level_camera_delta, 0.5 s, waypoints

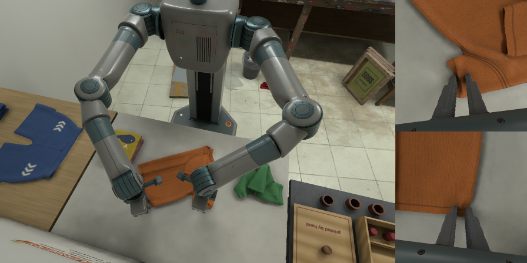R -221 860 186, 0 100 0, 26 0 -96, 16. L 7 860 197, 0 100 0, 31 0 95, 18. Base. Camera 875, -2 85 52, 100 2 0

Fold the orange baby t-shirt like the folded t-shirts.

R498503504500500500485 L500502500500500500491 B500500500
